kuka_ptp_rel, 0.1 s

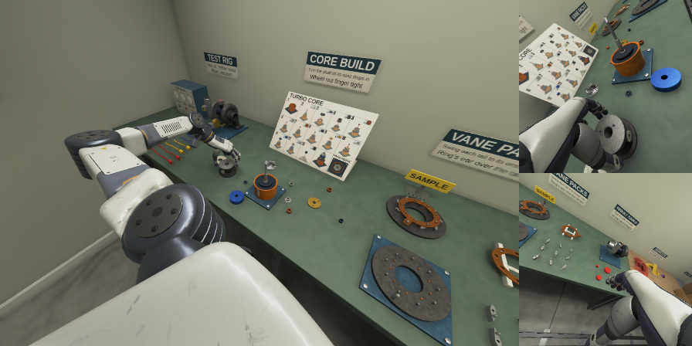R joints -41 72 86 115 90 -98 7, 343 -523 1175, 0 0 -100, 100 0 0, 96, tips 15 -12 123, 21 106 124, 4 106 125, -13 107 122, -28 104 102. L joints 102 113 -113 80 124 -62 -74, 300 663 912, 1 0 -100, -87 49 0, 78, tips 15 0 125, 24 -94 126, 6 -92 125, -10 -40 66, -21 -39 60. Torso joints 709. Base. Head 57 43. Camera 95 69 1426, 40 61 -69, 84 -54 0

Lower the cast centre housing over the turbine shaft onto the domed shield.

L: GRIP(68.4)
L: SET_thumb({thumb_x 0.0, thumb_y -1.5, thumb_z 0.0})
L: SET_index({index_x 0.0, index_y 2.3, index_z 0.0})
L: SET_middle({middle_x 0.0, middle_y 3.7, middle_z 0.0})
